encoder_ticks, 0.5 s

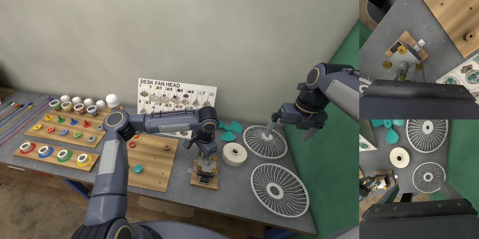R joints -18 17 -20 83 -14 80 1, 465 -281 283, 0 0 -100, -1 -100 0, 110. L joints 13 77 78 95 -81 97 -149, 441 -5 109, 0 0 -100, 74 67 0, 17. Torso joints 516. Base. Camera 53 15 712, 69 14 -71, 19 -98 0
1845,2243,1815,2996,1885,2960,2061,110,2199,2921,2940,3128,1123,3157,353,17,516,0,0,2048

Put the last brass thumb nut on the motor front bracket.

1845,2243,1815,2996,1885,2960,2061,110,2198,2921,2940,3128,1123,3157,352,32,516,0,0,2048
